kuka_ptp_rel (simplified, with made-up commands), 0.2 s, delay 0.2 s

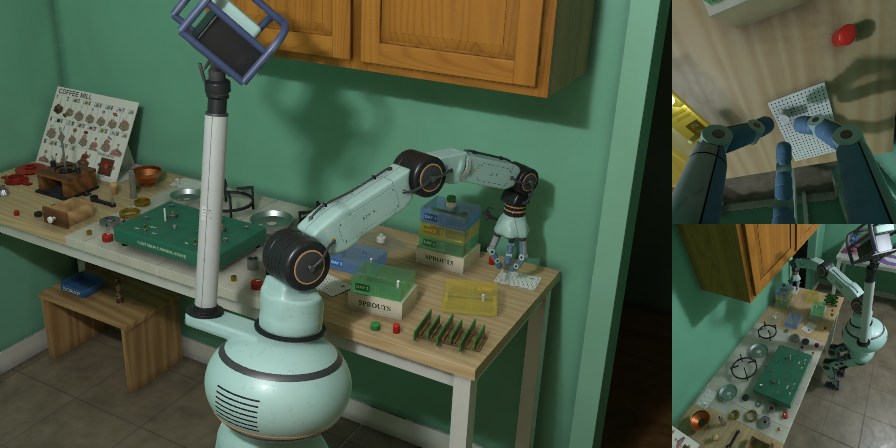R joints 25 54 46 5 74 20, 578 -279 56, -5 4 -100, 68 -73 -6, 25, tips 0 -21 147, 18 10 147, -18 10 147. Torso joints 212. Base. Camera -1469 -986 1116, 78 48 -41, 52 -85 0

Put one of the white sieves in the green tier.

PTP_REL {A1 -0.12, A2 0.86, A3 -0.14, A4 0.05, A5 -0.60, A6 -0.57}
GRIP(23.3)
SET_thumb({thumb_x 0.0, thumb_y 2.6, thumb_z -0.4})
SET_index({index_x -2.7, index_y -1.1, index_z -0.1})
SET_middle({middle_x 2.7, middle_y -1.6, middle_z -0.1})
